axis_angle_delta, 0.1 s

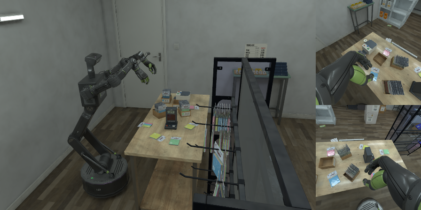R 530 -7 388, 10 43 -90, 75 -63 -21, 19, tips 15 30 124, 23 63 125, 6 64 126, -10 40 66, -21 39 59. L 581 257 396, 31 -47 -83, -58 -78 22, 19, tips 15 -30 124, 23 -64 125, 6 -64 126, -10 -41 66, -21 -39 60. Base. Camera 835 -2119 1091, -9 91 -40, 100 8 -4

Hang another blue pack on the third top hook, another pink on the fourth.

right position: 2.3 3.1 -4.4; rotation: -0.23 -0.43 -0.87 6.9; gripper: 1.9; thumb: 0.0 0.0 0.0; index: 0.0 0.1 0.0; middle: 0.0 0.0 0.0; ring: 0.0 0.0 0.0; little: 0.0 0.0 0.0
left position: 3.1 3.2 -4.5; rotation: 0.25 -0.09 0.96 9.9; gripper: 2.0; thumb: 0.0 0.0 0.0; index: 0.0 -0.1 0.0; ring: 0.0 0.0 0.0; little: 0.0 0.0 0.0
